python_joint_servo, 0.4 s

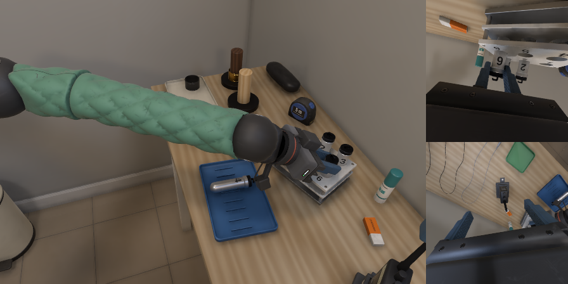R joints -8 124 20 113 124 -85 30, 606 -464 302, 0 0 -100, 0 100 0, 110. L joints 92 12 -94 92 50 -37 51, 856 -304 97, 53 -67 -51, 77 63 -2, 28. Torso joints 541. Camera 366 -277 585, 63 32 -71, 45 -89 0
right.servo_j([-0.142, 2.157, 0.356, 1.976, 2.167, -1.492, 0.532])
right.gripper.move(0.110)
left.servo_j([1.600, 0.217, -1.645, 1.603, 0.868, -0.653, 0.897])
left.gripper.move(0.028)
torso.move(0.541)

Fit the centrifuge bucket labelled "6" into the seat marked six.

left.servo_j([1.597, 0.218, -1.645, 1.603, 0.867, -0.652, 0.896])
left.gripper.move(0.000)
